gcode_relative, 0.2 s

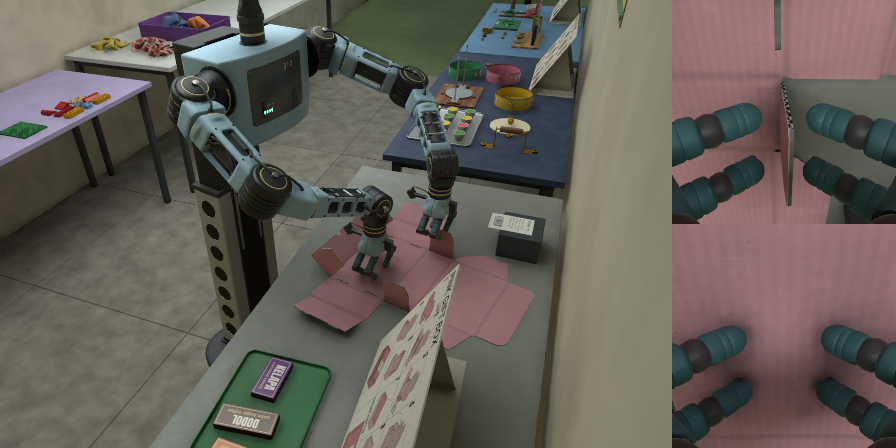R 422 -21 -1, 0 0 -100, -1 100 0, 39, tips 19 -27 112, 19 27 112, -19 27 112, -19 -28 112. L 516 143 56, 0 0 -100, -1 100 0, 22, tips 19 19 109, 19 -19 109, -19 -20 109, -19 19 109. Base. Camera 1005 -967 919, -49 66 -57, 81 58 -3

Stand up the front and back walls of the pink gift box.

T1 G91 G1 X0.0 Y0.0 Z0.0 A0.0 B0.0 C0.0 S47.4
T1 M100 (index) 0.0 0.7 1.0
T2 G91 G1 X0.0 Y0.2 Z-0.8 A0.0 B0.0 C0.0 S22.1
